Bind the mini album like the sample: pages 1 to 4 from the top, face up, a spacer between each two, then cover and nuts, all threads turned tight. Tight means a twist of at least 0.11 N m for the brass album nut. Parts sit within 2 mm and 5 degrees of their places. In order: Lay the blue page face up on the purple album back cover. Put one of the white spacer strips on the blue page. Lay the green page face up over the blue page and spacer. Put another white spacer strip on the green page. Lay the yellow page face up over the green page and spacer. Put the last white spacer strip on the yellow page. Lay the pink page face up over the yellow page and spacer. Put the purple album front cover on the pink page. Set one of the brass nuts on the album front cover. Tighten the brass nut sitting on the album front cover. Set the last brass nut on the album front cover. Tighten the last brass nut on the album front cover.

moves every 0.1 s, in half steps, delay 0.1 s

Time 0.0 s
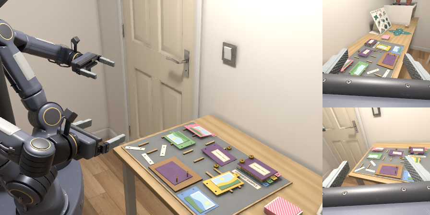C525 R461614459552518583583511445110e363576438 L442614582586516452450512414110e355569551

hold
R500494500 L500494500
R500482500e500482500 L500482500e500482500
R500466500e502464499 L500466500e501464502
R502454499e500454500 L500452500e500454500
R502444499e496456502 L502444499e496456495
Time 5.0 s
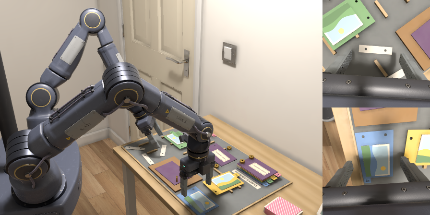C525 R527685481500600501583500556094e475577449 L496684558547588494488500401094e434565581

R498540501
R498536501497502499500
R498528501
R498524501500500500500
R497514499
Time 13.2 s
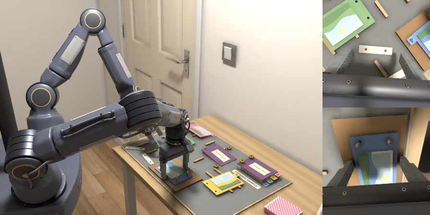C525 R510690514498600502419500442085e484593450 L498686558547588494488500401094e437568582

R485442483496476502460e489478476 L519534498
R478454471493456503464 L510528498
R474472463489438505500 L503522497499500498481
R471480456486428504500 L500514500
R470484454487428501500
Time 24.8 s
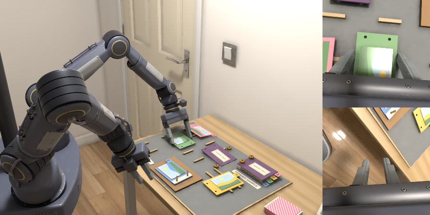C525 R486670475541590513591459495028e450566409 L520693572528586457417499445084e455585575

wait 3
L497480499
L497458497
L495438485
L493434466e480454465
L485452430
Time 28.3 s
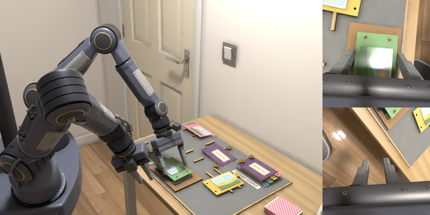C525 R486670475541590514591459495028e450566409 L512688513530586458419500441084e451572546

hold
hold
L499494503503500501500
L499490503505500502500
hold
L497496499
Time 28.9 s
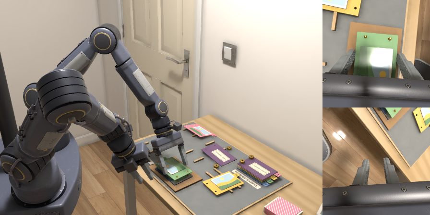C525 R486670475541590513591459495028e450566409 L512687513529587460419500441084e451571544

L498500501
L498502501
L498502501
L496502502
L498502501
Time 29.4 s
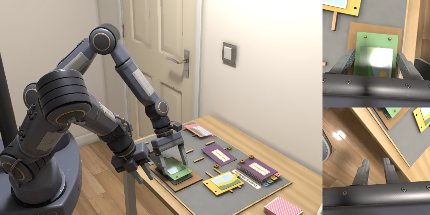C525 R486670475541590514591459495028e450566409 L512687513529587460419500441084e451572543

hold
hold
L498500501
hold
L498502501
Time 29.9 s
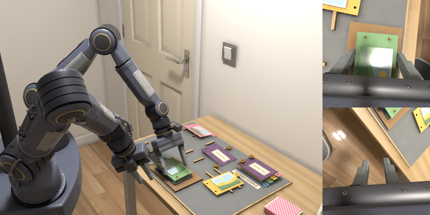C525 R486670475541590514591459495028e450566409 L512688513529587460419500441084e451572543

L498500501
hold
hold
L498508501
L496516502501500502510
L496514502501500502508
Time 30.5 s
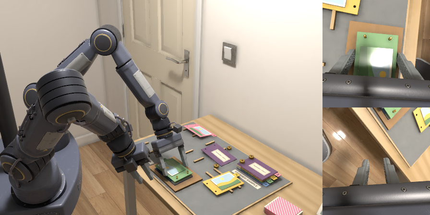C525 R486670475541590514591459495028e450566409 L512690513529587460419500441084e452573544

hold
hold
hold
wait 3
L498478501
L497454503499498498460
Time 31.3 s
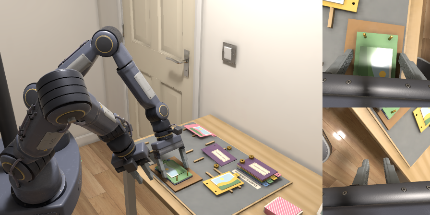C525 R486670475541590514591459495028e450566409 L511691513528587461419500441092e452573543

L493432519504494494460
R498498505502498499500 L489426543508488488460
R501494522514492498500 L482426576515476480500
R503488545527482496500 L475438604519466474460
R507484572542472496500 L468440618524462471460
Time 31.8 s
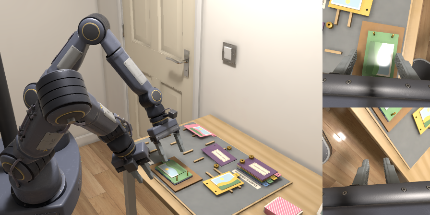C525 R486670477541589518591459495028e449566408 L510675521539586469426510434068e440561545

R508484593553464495500e518538467 L466440626527460472460
R504488599550462503500e533526500 L467440625529460473460e429468557
R499494598540464510500e540496550 L471442623532462474465e440476541
R496502577521474512500 L480460591526472484500e463486515
R495506546505484511500 L489478553514482491500e484494499
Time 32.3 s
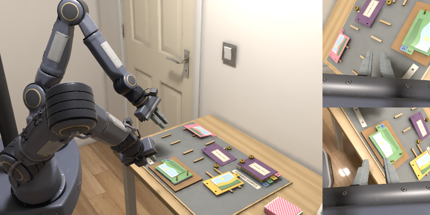C525 R488667499528574561592460506028e455571408 L502659553565576507458543420006e421551561

R499502531497490508500 L495488533509488496500e496496495
R500502529494492507500 L495488531509488496500
R497506528493492508500 L495486531509490496500
R497506528493492508500 L496486528507490497500
R497506528493492508500 L496486528507490497500
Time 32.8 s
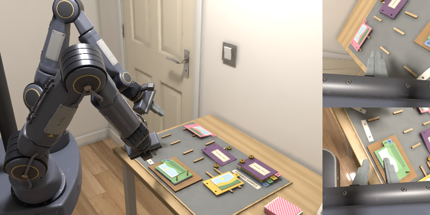C525 R488668509514576563593469517028e456560434 L500655564567571523471553420000e418549561

R497506528493492508500 L495488531507490497500
R496510535492490510500 L493488538504488498500
R495518555487486515500 L495486555494484507500
R494526569482482517500 L497482570486482513500
R494528573482480517500 L499482575482482513500e477500535
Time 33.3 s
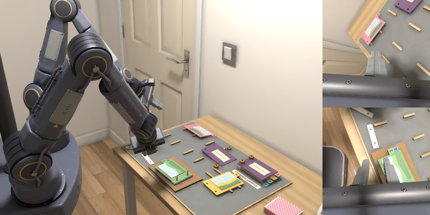C525 R487672521499583556594482530028e457560460 L499652576562572532480554418000e414548563

R493530565483480516500 L504486575478480515500e486510561
R493532556484482514500 L509490577476478515500e496518568
R492534550485484511500 L513492576474478516500
R493534538490492507500 L516498574472478515500
R493534528 L520504572471476513500
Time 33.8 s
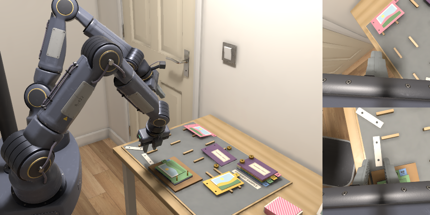C525 R486680536480589542589498545028e459567479 L501649595547584527490536407000e412551575

R497522512 L520514557480482509500
R499506503502500499500 L515520533
L509514514498500501500
hold
hold
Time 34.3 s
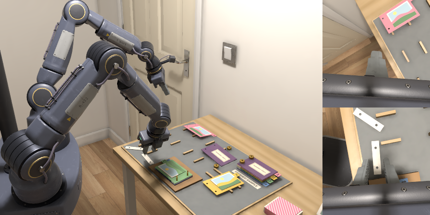C525 R485685540479589540589500546028e460571484 L506652608538590520499521402000e418557584

hold
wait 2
L497498495
L498498492
hold
hold
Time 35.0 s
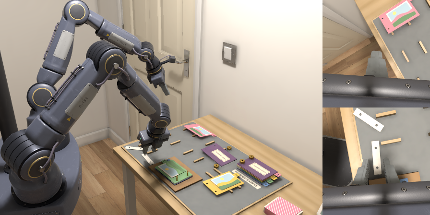C525 R485685540479589541589500546028e460571484 L506652607539590519499521402000e418557584

hold
R492514510
R485530520
R484536523
R491532515
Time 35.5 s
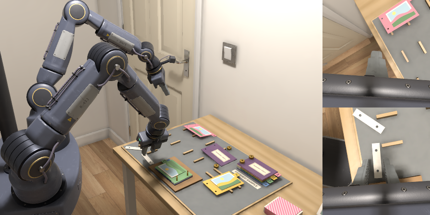C525 R484688542479589541589500546028e461574486 L506652607539590519499521402000e418557584

R494528507
R496524502
hold
R499502498
R499498498
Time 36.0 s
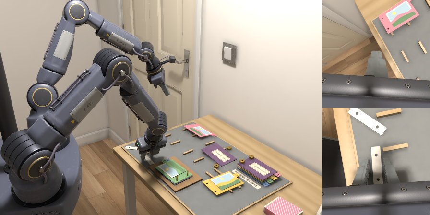C525 R483695544479589541589500546028e463578489 L506652607539590519499521402000e418557584

R499498498502500499482
hold
R499498498500500500500
hold
hold
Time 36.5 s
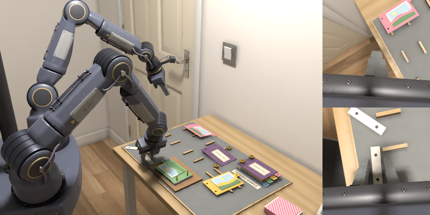C525 R483695544479589541589500546025e464578488 L506652607539590519499521402000e418557584

hold
hold
hold
R498476496
R498454496
R503434492500506500500
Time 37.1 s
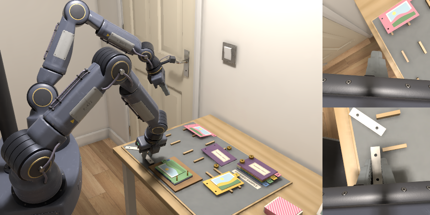C525 R483692544479589541589500546018e463577488 L506653607538590519499521402000e418557584

R510430482500514500500
R522448466500536500500
R531472453500560500500
R538488443500572500500
R540494438500574500500
